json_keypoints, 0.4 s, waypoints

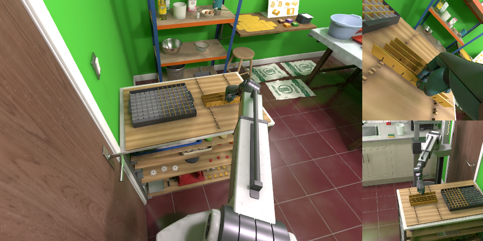R 732 -249 949, 6 0 -100, 100 7 6, 0, tips 15 41 122, 24 54 121, 7 53 123, -8 30 72, -16 31 63. Base. Head -10 50. Camera 30 157 1673, 63 -11 -77, -17 -99 0
{"arm": {"points": [724.6, -249.1, 1068.4, 722.4, -249.4, 948.0, 742.3, -248.1, 949.3], "thumb": [15.2, 40.9, 121.8], "index": [23.6, 54.0, 120.9], "middle": [6.8, 53.4, 123.4], "ring": [-8.1, 29.7, 71.8], "little": [-16.4, 30.8, 62.8]}, "base": [0.0, 0.0, 0.000], "head": [-0.170, 0.878]}

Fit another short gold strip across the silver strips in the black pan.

{"arm": {"points": [724.7, -249.2, 1098.3, 722.4, -249.5, 977.9, 742.3, -248.1, 979.2], "thumb": [17.1, 55.1, 116.1], "index": [21.8, 48.4, 119.0], "middle": [5.7, 44.4, 118.4], "ring": [-8.0, 28.1, 65.4], "little": [-16.5, 30.7, 57.2]}, "base": [0.0, 0.1, 0.000]}
